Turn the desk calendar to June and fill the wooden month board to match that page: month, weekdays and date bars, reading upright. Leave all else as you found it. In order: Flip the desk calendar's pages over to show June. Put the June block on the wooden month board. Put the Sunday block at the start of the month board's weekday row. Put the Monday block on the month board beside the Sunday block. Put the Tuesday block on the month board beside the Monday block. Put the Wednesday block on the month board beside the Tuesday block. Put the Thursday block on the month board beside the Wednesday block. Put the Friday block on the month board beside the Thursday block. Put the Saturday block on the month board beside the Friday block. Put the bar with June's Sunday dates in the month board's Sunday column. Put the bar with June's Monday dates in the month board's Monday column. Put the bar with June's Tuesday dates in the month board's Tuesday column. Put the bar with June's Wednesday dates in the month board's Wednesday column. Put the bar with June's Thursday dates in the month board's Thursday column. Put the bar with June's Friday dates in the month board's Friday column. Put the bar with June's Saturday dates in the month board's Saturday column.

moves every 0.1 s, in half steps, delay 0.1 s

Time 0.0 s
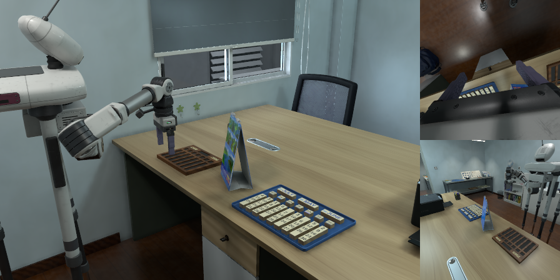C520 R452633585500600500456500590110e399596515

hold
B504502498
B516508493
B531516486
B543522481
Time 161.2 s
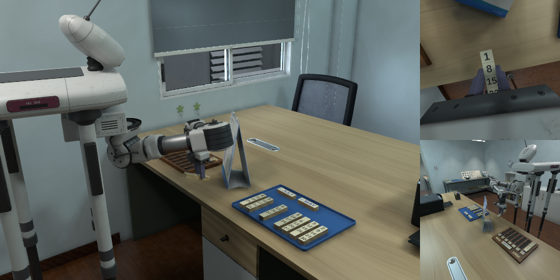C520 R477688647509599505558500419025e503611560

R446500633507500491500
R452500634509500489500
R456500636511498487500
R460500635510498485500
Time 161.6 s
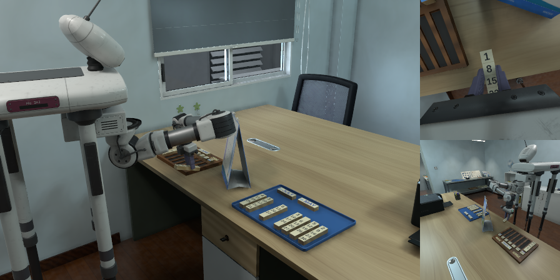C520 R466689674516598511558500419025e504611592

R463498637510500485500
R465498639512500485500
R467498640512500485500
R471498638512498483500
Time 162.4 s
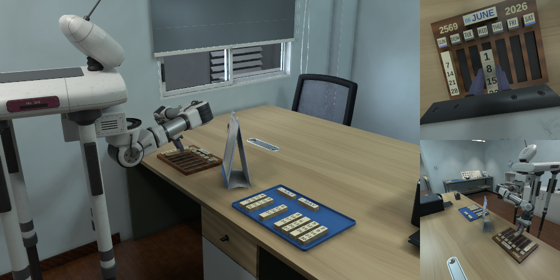C520 R451689729535590524558499419025e480615641

R484506592505498493500
R488514570
R496522539
R502526516
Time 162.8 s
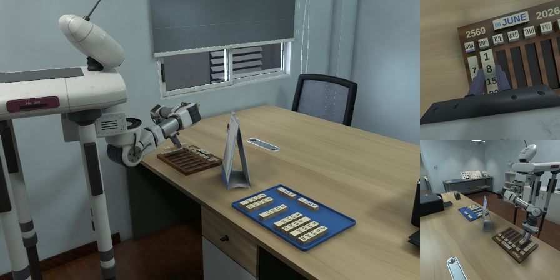C520 R448691744538589526559499419025e470620651

R504522502
R504514500
R502508500
R502506500
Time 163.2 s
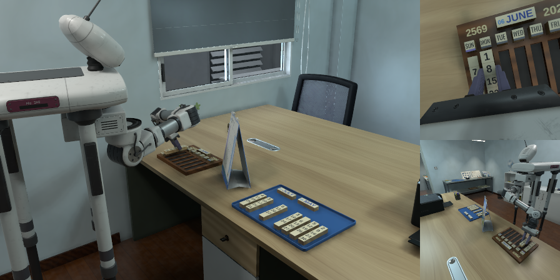C520 R448695744538589527559500419025e470622651

R500504500
hold
R500502500
hold
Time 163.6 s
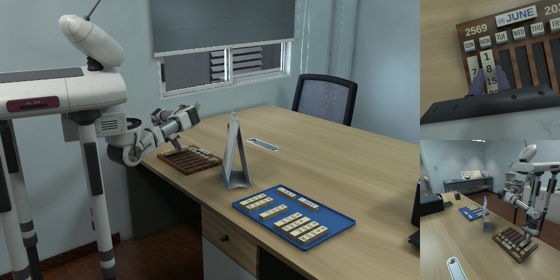C520 R448695744537589527559500419025e470622651

R500502500
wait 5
R502500498
hold
hold
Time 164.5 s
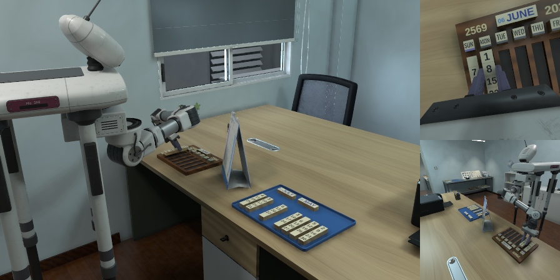C520 R448695744537589527559500419025e470622651

hold
R500508498
R500516498
R500520498
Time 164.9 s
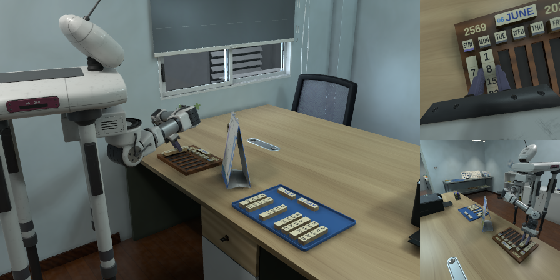C520 R448697743537589527559500419025e470623651

R500514500
R500510500
R500510500
R500510500
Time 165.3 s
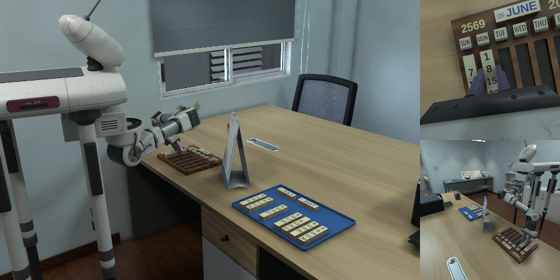C520 R448699743538589527559500419025e470624651

R500512500500500500500
hold
hold
hold
R500502500
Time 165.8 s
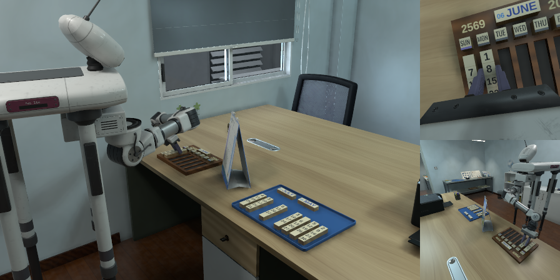C520 R448699743538588527559499419025e470624652

R500492498
R500490498
hold
hold
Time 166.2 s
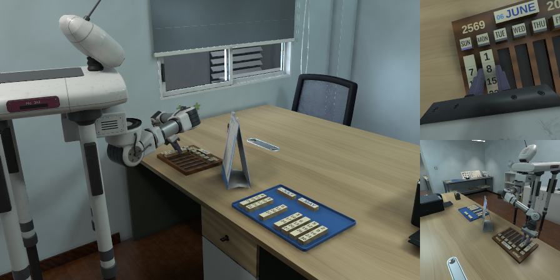C520 R448698743538589527559500419025e470624651

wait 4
R500502502
R498506504
R498508502
R500510502
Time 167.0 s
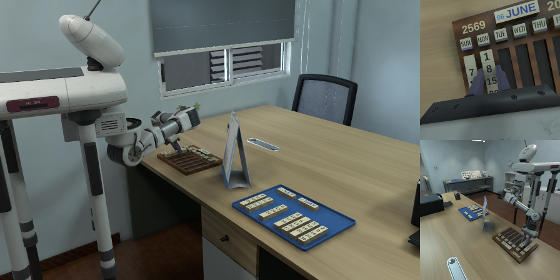C520 R448699744538589527559499419025e470624652

R502510500
R500510500
hold
hold
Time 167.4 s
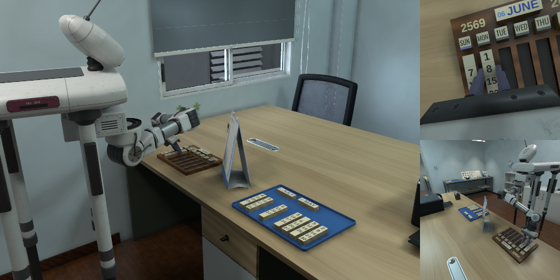C520 R448701744538589527559500419025e470625652

R500502500
hold
hold
R500502500500500500510
R500502500500500500504
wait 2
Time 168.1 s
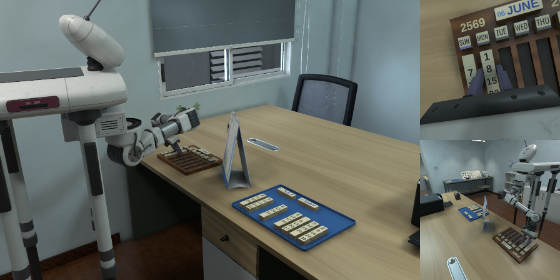C520 R448701744538588527559500419029e470625652

R500494500
R500478500
R505462487
R512454466
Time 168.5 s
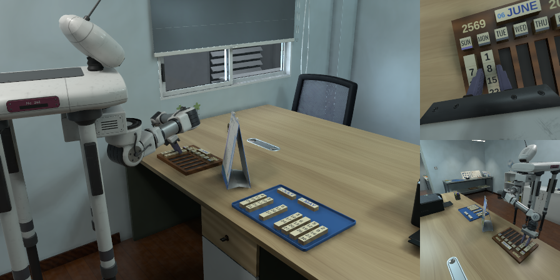C520 R448697743538589527559500419029e471623651

R525460435498500502500
R536470404496500504500
R543480381497500506500
R546488368495500507500
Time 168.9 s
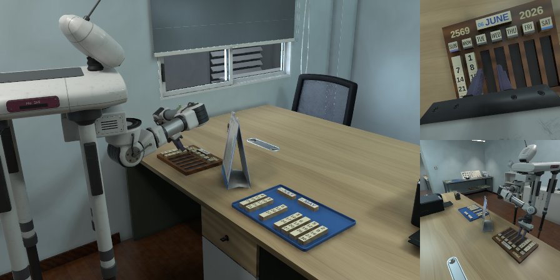C520 R455690725536590526559500419029e484616637

R548492364493500507500
R550496364493500509500
R550498364493500509500
R551498364493500509500
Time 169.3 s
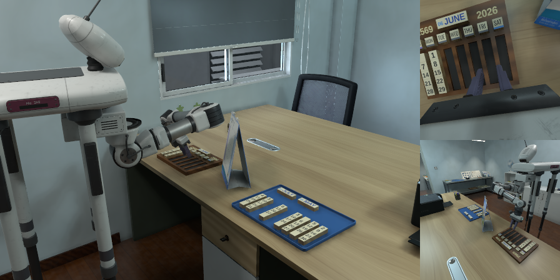C520 R465689698531592523559501419029e498611613

R551498364493500507500
R553500363493500509500
R558500365495500509500
R562500366495500507500
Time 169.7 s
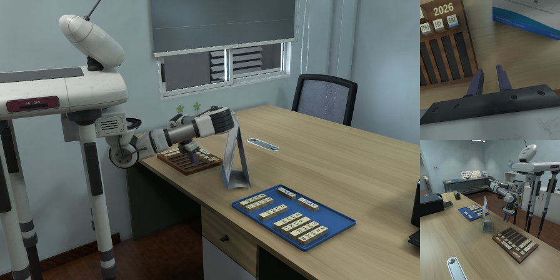C520 R477688671526595520559501419029e504608583

R564500368494500505500e483482343
R566502370494500505500e469484344
R573502373
R577500377
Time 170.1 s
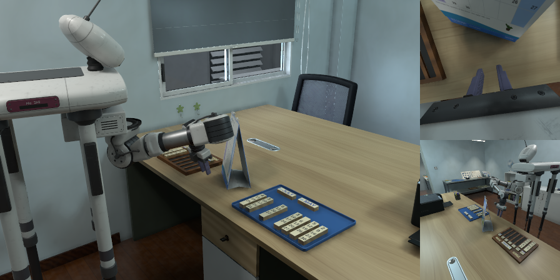C520 R490688645523596517559500420029e499606551

R583500380
R588500384500500498500
R592500387502502496500
R595500391502502496500
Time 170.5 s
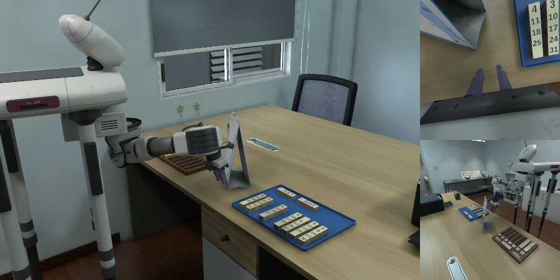C520 R508688622524595518559500419029e485606525

R599502393504500496500
R601502396503500494500
R601502396503500494500
R604500400503500494500
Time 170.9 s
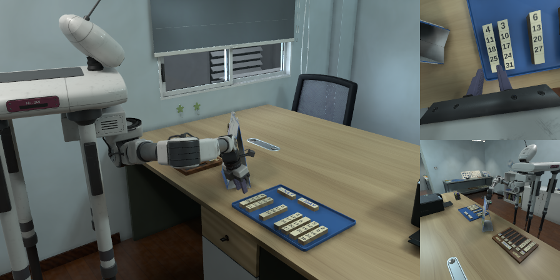C520 R529688601527594520559501419029e473610511

R604500400505500491500
R604502400505500491500
R606502402505500491500
R606502402503500492500
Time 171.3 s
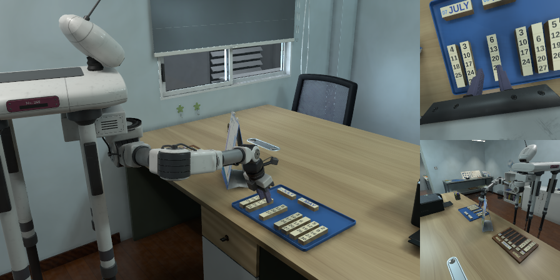C520 R551689581532592524559501419029e468616506

R606502404503500492500
R606502404505500493500
R601504411505500493500
R594508417503500494500
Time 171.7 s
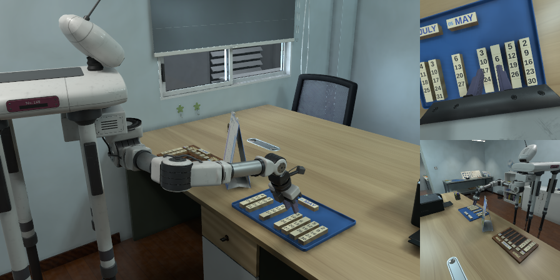C520 R573689562535589528559501420029e471625507

R579514429
R562520445
R542526465500500498500
R520530484
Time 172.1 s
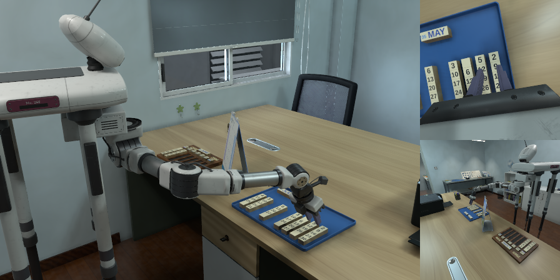C520 R586693551537588529560501420029e477632511

R508524495
hold
R500502502
hold
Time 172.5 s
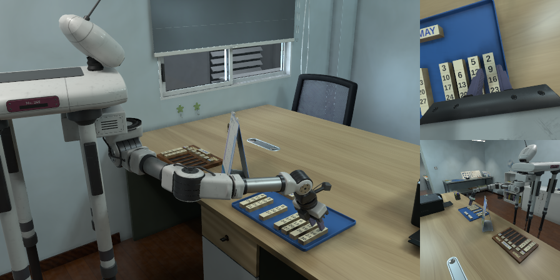C520 R587697550537588528560501420029e478634512

hold
hold
R500510500
R500520498
R500524498
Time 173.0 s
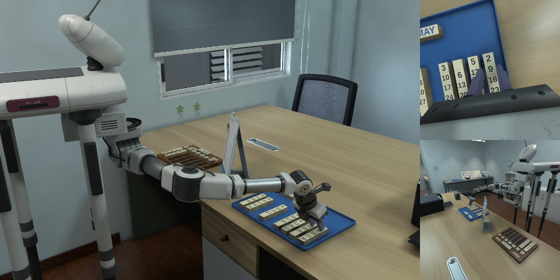C520 R587698550537588528559501420029e478635512

R500520500
R500516500
R500514500
hold
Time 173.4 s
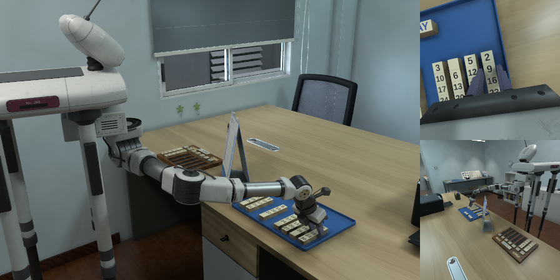C520 R587702550537588528559501420029e478636512

R500504500
R500502500
R500502500498500498489
hold
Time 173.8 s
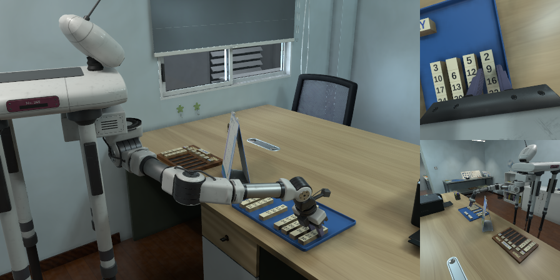C520 R587703550538588528559500420029e478637512

R500498500500500500500
hold
R500500500
hold
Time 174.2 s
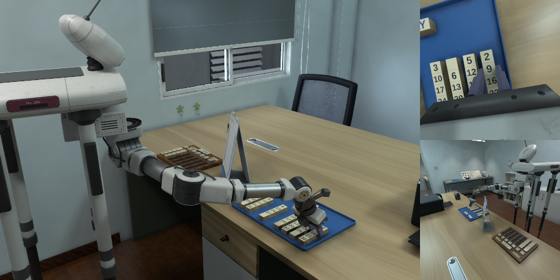C520 R587703550538588528559500420025e478637512

hold
R500500500500500500504
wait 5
R500498500
R500494500
R500486500
R496476502
R483462512
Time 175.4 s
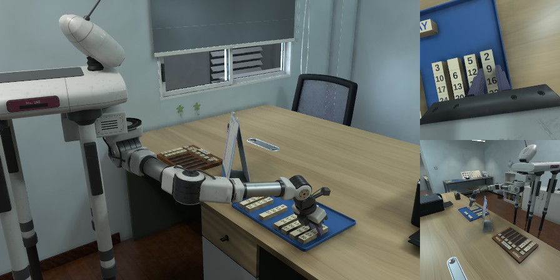C520 R587700550538588528559500420025e478635512

R467454528498500502500
R439456551496500504500
R417466569497500506500
R400478581495500509500
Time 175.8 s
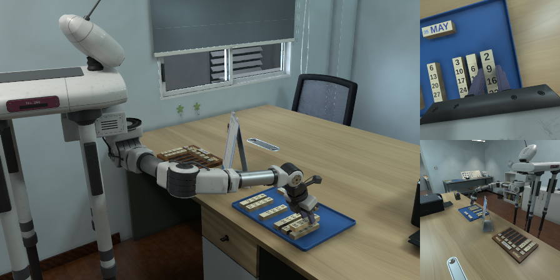C520 R576692559536590526559499419025e472626507

R393486586493500513500
R389492591492500515500
R389494591492500515500
R391496592492500515500
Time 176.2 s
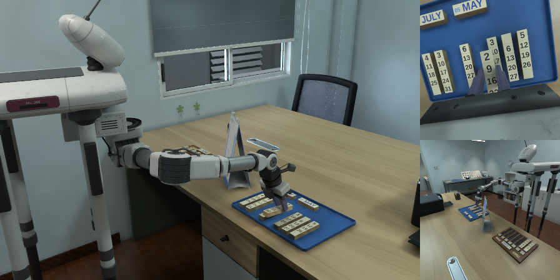C520 R553689576529594520559500419025e469615506

R391498592492500515500
R391498592490500515500
R392498594492500515500
R392498596492500515500
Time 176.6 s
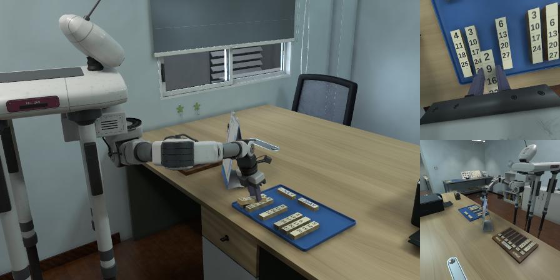C520 R531689594520597514559500419025e473606512

R394498596492500515500
R396498598491500513500e554494556
R398500600493500511500e563522560
R401500603495498511500e568524573
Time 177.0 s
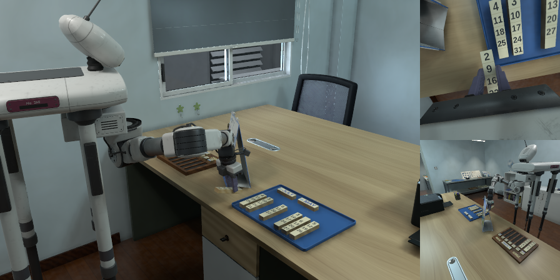C520 R509688613511599508559499419025e483605523

R405500607497500508500
R409500610497500506500
R416500614
R422500617502500500500
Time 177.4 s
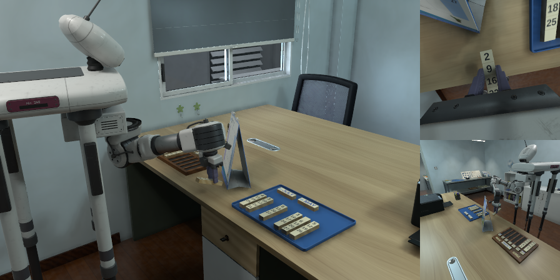C520 R490688635507600505559500419025e497605545

R429500620504500498500
R435500626505500493500
R442500629507500491500
R448500632511500489500
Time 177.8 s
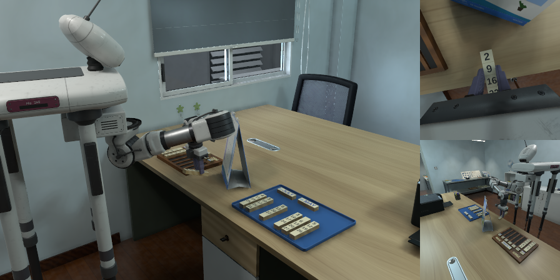C520 R476689659511599507559499419025e503605575

R452500634511500487500
R456498636512500485500
R461498637512500483500
R465498637514500482500
